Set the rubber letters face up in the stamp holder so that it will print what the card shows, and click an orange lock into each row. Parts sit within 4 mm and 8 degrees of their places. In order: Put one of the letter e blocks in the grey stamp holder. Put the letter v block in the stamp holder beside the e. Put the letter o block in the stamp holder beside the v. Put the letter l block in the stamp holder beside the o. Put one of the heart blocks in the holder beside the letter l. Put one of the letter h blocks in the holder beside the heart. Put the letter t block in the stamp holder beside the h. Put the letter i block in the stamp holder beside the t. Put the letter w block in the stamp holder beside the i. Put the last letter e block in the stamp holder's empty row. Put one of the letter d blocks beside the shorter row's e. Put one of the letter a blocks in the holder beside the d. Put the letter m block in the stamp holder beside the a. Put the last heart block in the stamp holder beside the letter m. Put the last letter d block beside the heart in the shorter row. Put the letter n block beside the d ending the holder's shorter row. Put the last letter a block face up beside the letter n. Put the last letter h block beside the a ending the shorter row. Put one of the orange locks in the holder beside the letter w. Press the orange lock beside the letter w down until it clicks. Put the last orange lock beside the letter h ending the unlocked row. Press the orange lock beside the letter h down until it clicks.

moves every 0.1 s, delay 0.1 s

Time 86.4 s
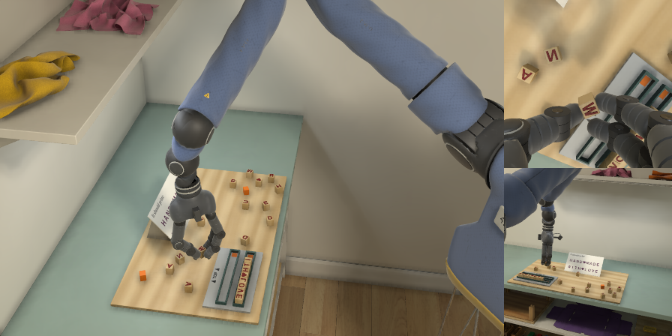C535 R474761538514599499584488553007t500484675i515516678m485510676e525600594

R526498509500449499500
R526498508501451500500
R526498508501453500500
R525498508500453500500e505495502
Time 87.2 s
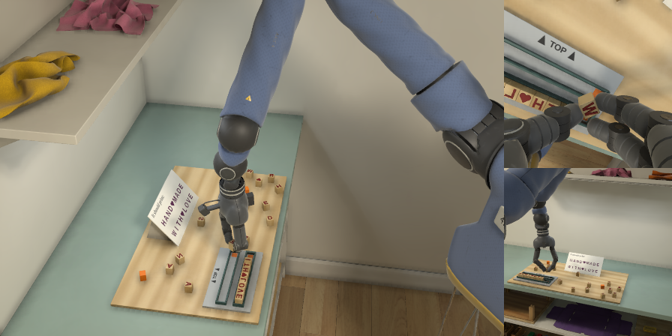C535 R495761547501599514455488588007t500484675i515516678m485510676e532590592

R524498507501457500500e511516538
R518503506500466500500e507531548
R510512503500480500500e497528528
R505516498501491500500
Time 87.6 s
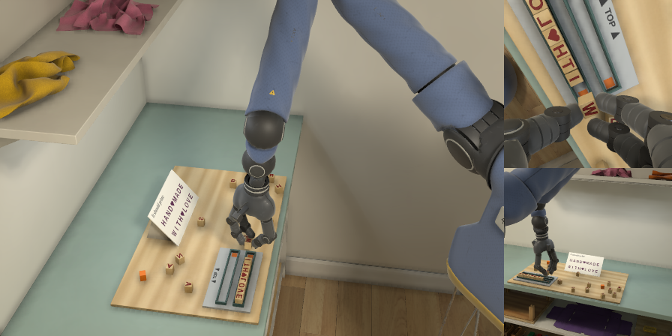C535 R502764549493599513418487555007t500484675i515516678m485510676e535598607

R502514493501497499500i500491496
R501509492500499500500
hold
hold
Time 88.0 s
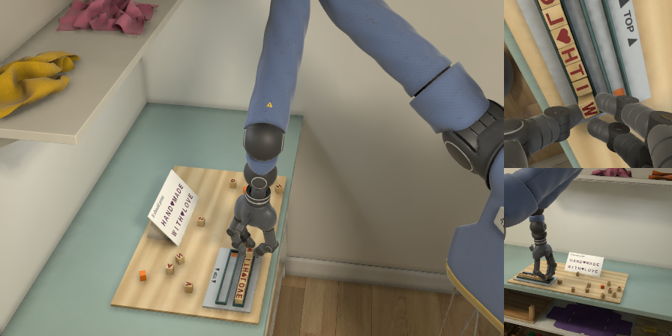C535 R502768547493599514416487553007t500484675i515516678m485510676e531601604

hold
hold
R500499499500501500500
R499501498499503499500
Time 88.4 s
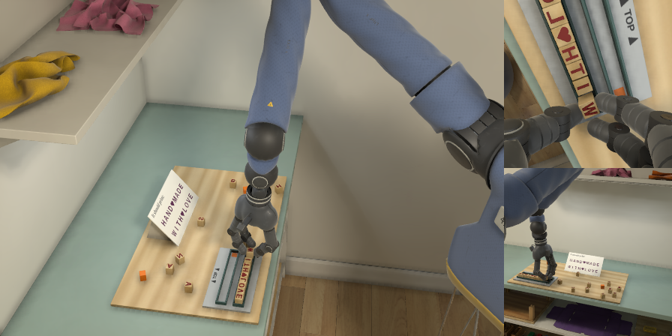C535 R502768547493599513416487553007t500484675i515516678m485510676e531601604

R499502498499504498500
R500503498
R501503498500501500500
R501501498
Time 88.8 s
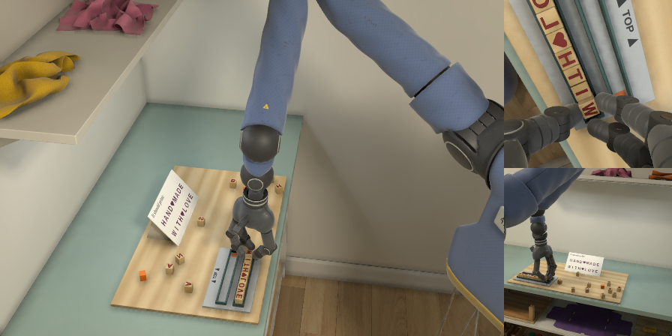C535 R502770547496599513418489556007t500484675i515516677m485510676e529603603

R501500498
hold
hold
hold
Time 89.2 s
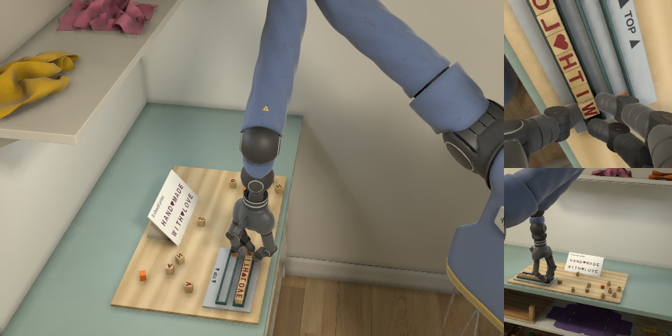C535 R502771546496599513418489557007t500484675i515516677m485510676e529603603

Rt500503499i500495498
Rt500501500i500499500
Rt500499500i500501500m500501500
Rt500498500i500502500m500502500
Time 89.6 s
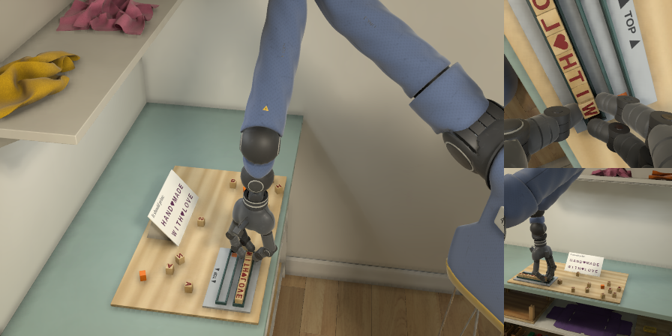C535 R502771546496599513418489556009t500483676i515517678m485510676e529603603

hold
hold
R501496500
R501490500
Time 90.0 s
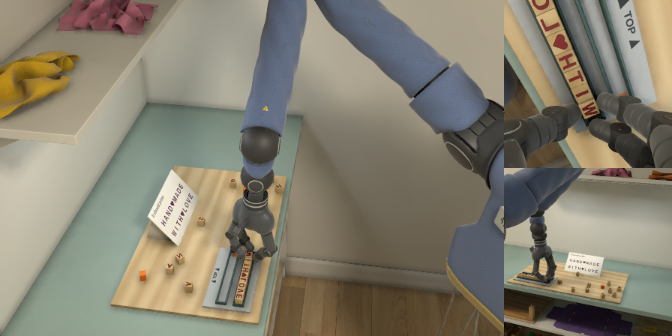C535 R502770546496599513418489557012t500481676i515519678m485512676e529603603

R501484500t500498500i500502500m500503500
R502480501500501500500
R504482506500504500500t500498500m500505501
R505490518499510500500t500498500i500501500m500506502
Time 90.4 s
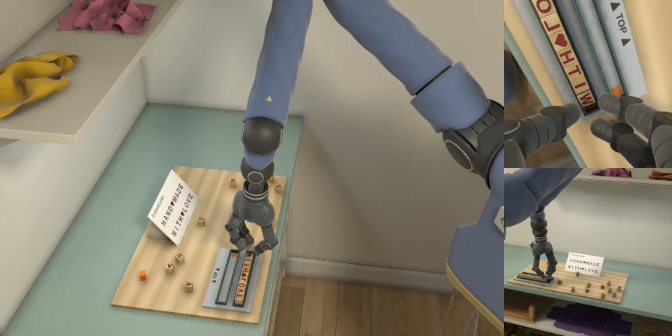C535 R502763548496599513420489559016t500479676i515520678m485515676e534599606

R507496531498517500500i500501500e522503530
R510499543497523500500t500498500m500504501e529487520
R513499549497527501500t500499501m500503501e531471504
R514498553498530501500t500499501e531467497
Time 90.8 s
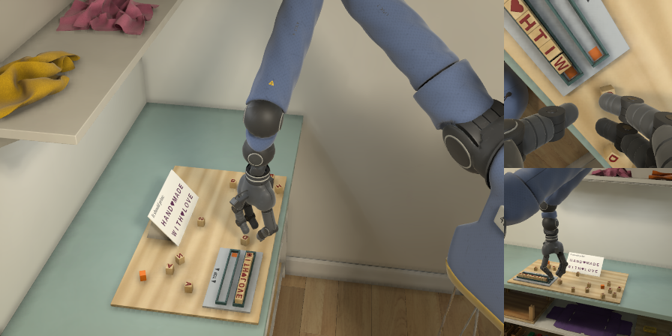C535 R506763565499600509443492582021t500477676i515521678m485520678e547593615

R514497556498531501500e535481512
R513497558497532502500e540496530
R514499560497532503500e542502535
R513501553499528502500
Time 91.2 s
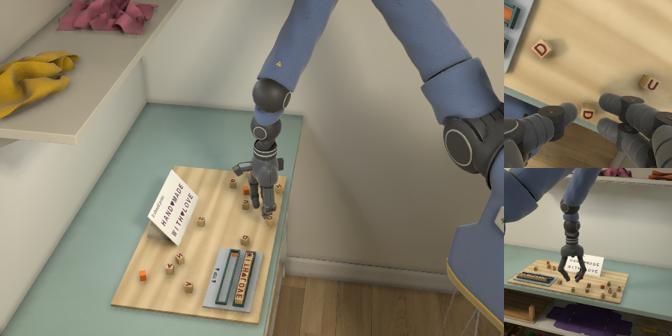C535 R512763590499600504488496599022t500477677i515521678m485521678e565587624

R510504538500521501500
R506507522500513501500
R503509510501506501500
R502506503
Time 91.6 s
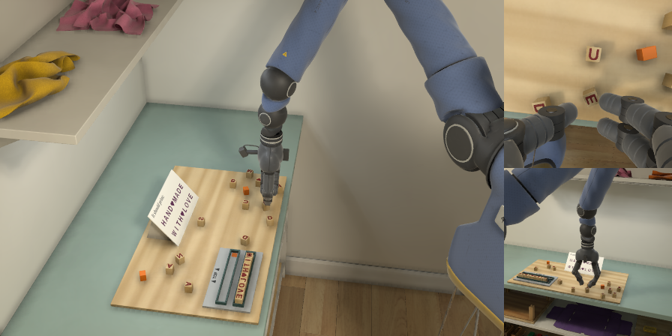C535 R514766602499600503510497599022t500477677i515521678m485521678e571590630

R502502500
R501499499500500500500
hold
hold
